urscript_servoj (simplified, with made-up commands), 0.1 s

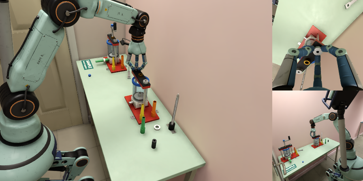R joints -16 18 82 -4 69 11, 503 139 213, 0 0 -100, 99 11 0, 21, tips 0 -18 146, 16 9 146, -16 9 146. Torso joints 107. Base. Camera 158 -691 741, 31 73 -60, 93 -36 3
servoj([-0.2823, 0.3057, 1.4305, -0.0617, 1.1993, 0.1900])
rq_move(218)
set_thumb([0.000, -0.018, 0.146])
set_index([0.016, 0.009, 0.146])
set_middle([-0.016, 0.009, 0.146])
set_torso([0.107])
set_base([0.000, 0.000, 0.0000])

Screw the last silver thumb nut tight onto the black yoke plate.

servoj([-0.2819, 0.3054, 1.4313, -0.0610, 1.1976, 0.6605])
rq_move(244)
set_thumb([0.000, -0.009, 0.142])
set_index([0.003, 0.003, 0.140])
set_middle([-0.004, 0.002, 0.139])
set_base([0.000, 0.000, -0.0001])
